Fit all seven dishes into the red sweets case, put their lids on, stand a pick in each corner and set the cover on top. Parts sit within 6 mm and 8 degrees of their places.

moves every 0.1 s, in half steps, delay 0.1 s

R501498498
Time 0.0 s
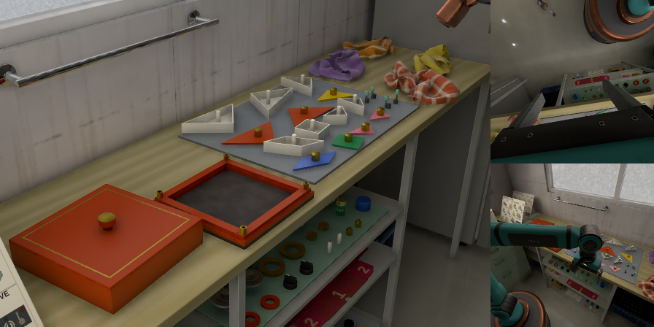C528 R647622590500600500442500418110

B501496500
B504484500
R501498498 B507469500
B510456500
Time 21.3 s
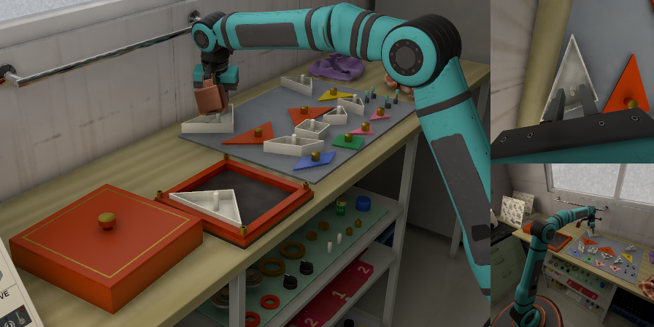C528 R484668640504598521599499485028

R502508496500500500472
R501502498
hold
hold
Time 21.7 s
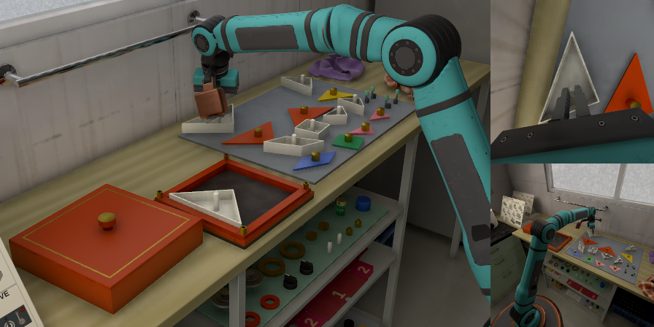C528 R484669640504598520599499485011

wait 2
R501496498
R501490498
R502480496
R502462492
R501448480
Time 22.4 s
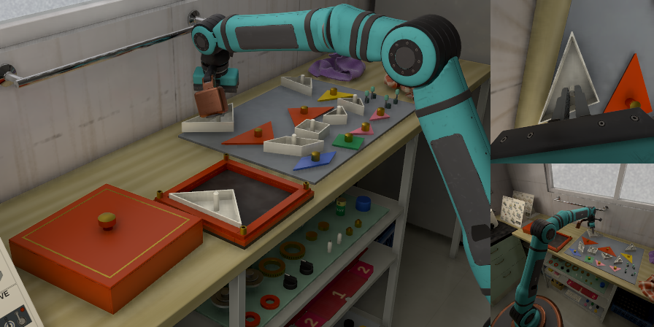C528 R484667640504598520599499485011

R501436455502498501500
R500432428
R499436394500496500500
R499448368500496500500
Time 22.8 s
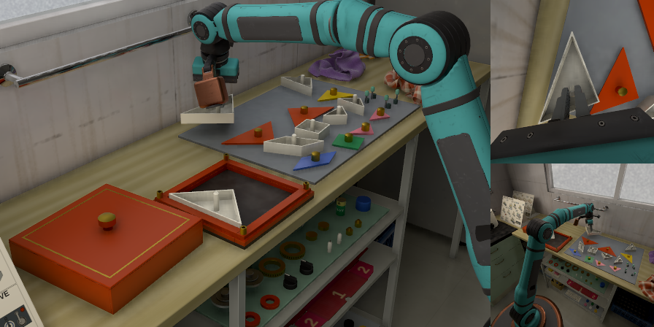C528 R484658630503598521599500487011

R498464357500496500500
R499478351500494500500
R500490349
R500494349497494501500
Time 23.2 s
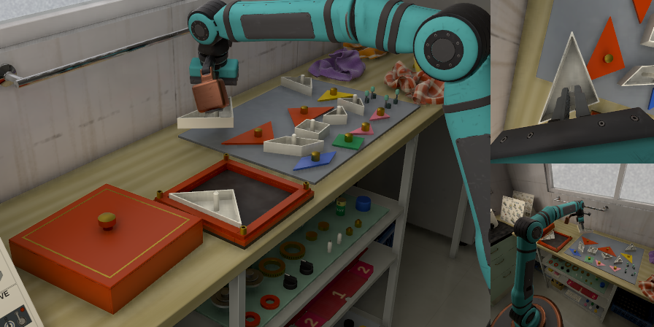C528 R484653607503598521599500489011

R501496347
R501496347499494502500
R501496347500494500500
R500498349
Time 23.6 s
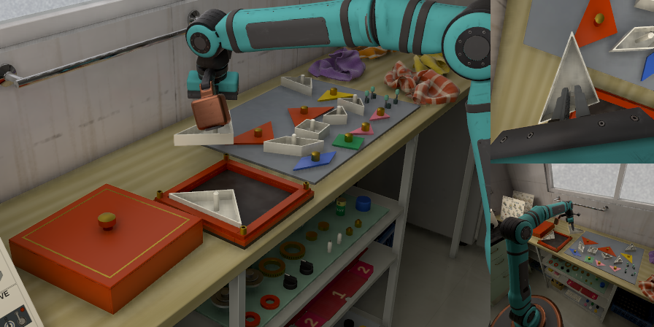C528 R484653583502598521600500492011

R499498351498496499500
R500500358498496499500
R501506378497496501500
R501512403499496502500
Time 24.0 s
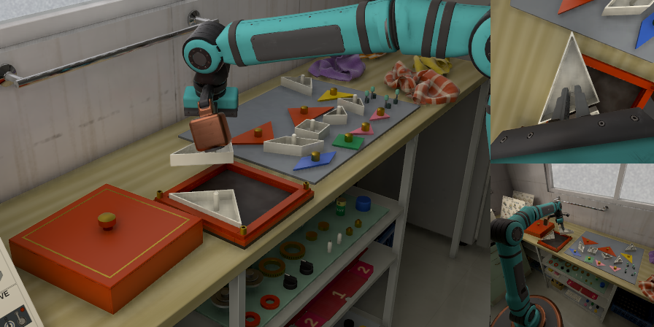C528 R484654560502598521600499494011

R500520439
R502522467
R501518485
R503514495
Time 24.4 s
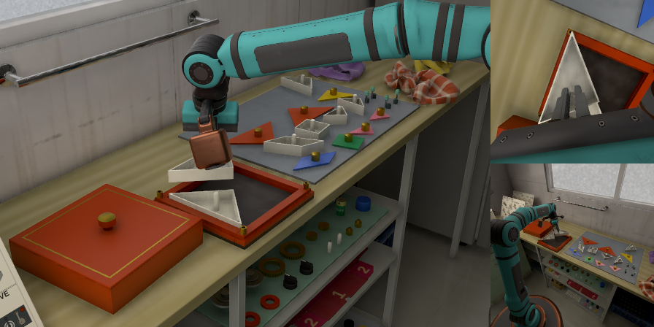C528 R484658552501598521600500495011

R503510499
R502506501
R502504501
hold
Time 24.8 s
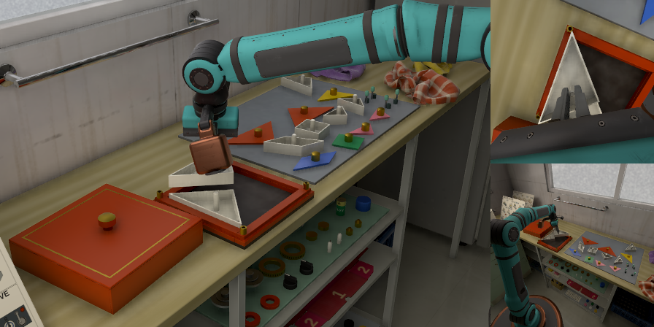C528 R484659552501598521600500495011

hold
R503498499
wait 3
R503498499
R503502499
R503506499
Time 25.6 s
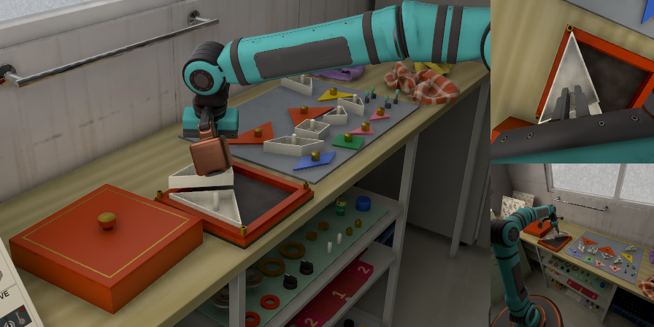C528 R484660552501598521600500496011

R503508499
R503510499
R503510499
R503512499
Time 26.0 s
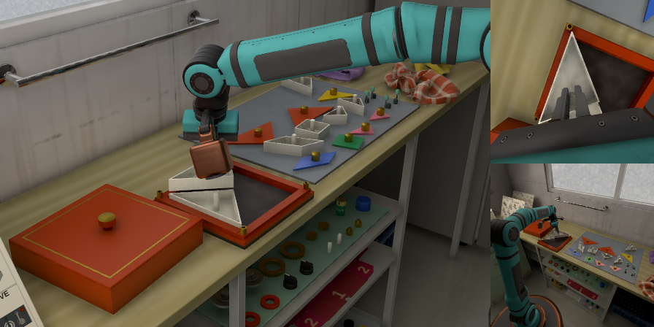C528 R484662552501598521600500496011

R502512501
R502510501
R502510501
R503510499
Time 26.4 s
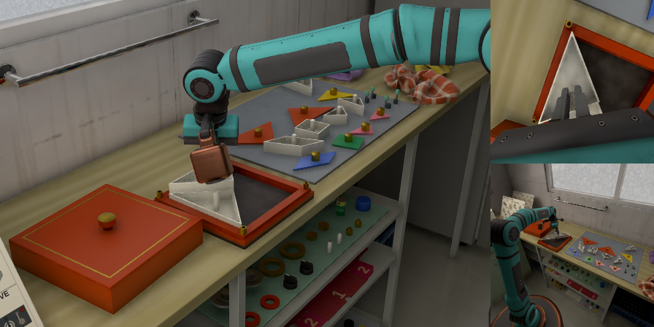C528 R484664552501598521600500496011

R503510499
R503510499
R502512501
R502512501
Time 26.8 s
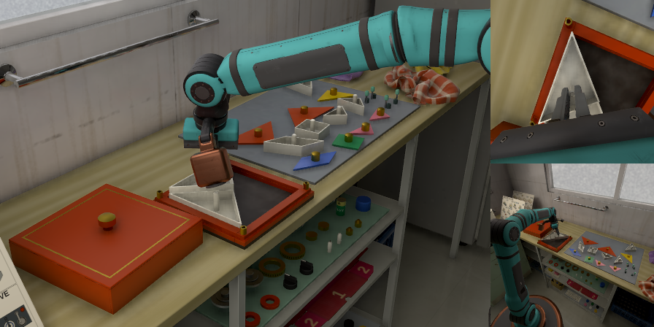C528 R484666552501598521600500496011

R502512501
R503508499
R503504499500500500517
R503502499
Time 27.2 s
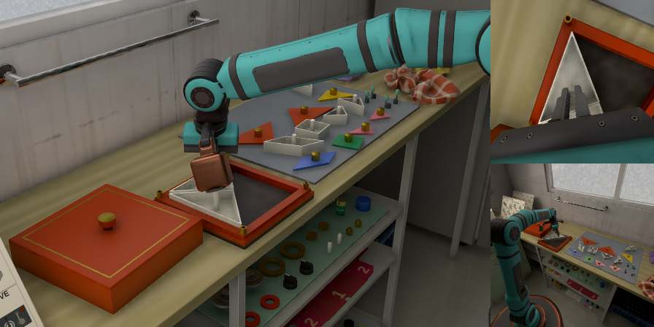C528 R484669552501598521600500495011

hold
hold
hold
hold
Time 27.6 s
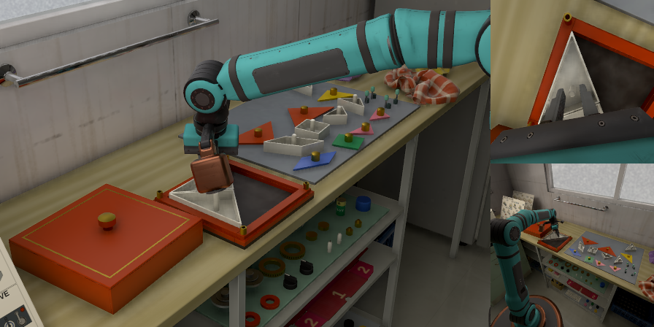C528 R484669552501598521600500496028

R502496501
R502490501
R502480501
R502466501
R504454502500502500500
R506448510
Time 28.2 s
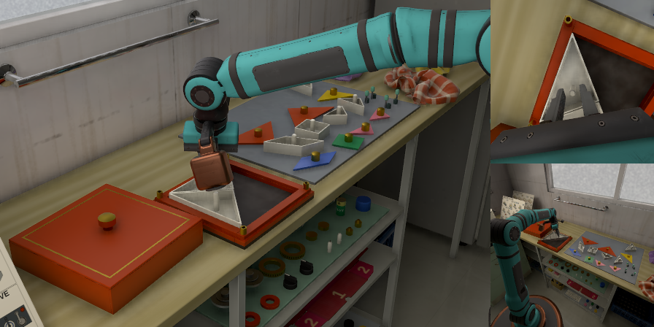C528 R484666552501598521600500495028

R512448524498506499500
R523456551497512501500
R534470577497518501500
R545482603497522501500
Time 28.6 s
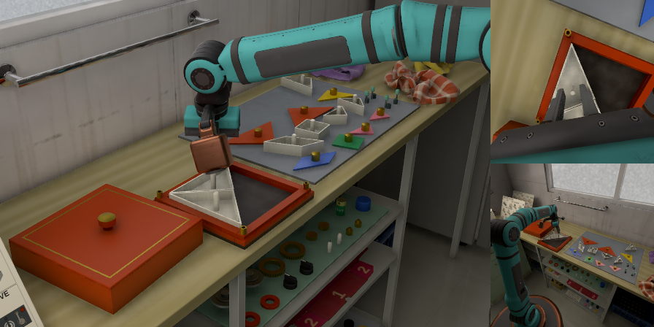C528 R486659557502598520600500491028

R553490618497526501500
R556496626496528500500
R556498631495530502500
R556498631495530502500
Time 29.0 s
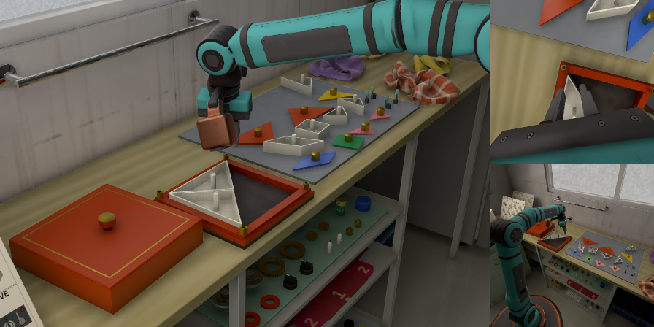C528 R493657575504598517597500477028

R557498632497530501500
R557498632497530501500
R557498632497530501500
R556498631496528503500
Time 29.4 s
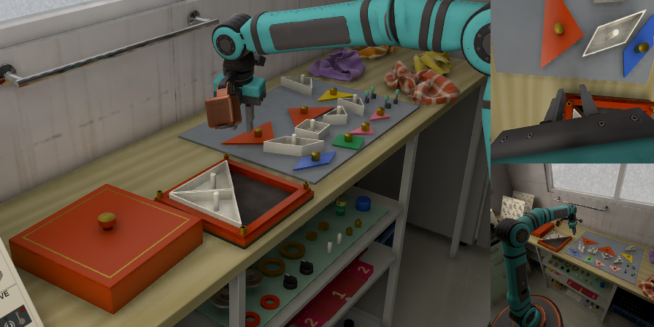C528 R502658597506599513592500461028

R556496631496528503500
R556498631496528503500
R556498631497530501500
R556498631499530502500
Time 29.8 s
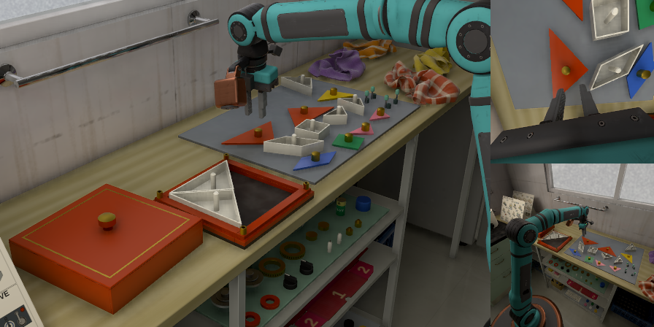C528 R510657618506599509585500447028

R556498631499530502500
R556498631498530504500
R556498631498530504500
R554498630498530504500
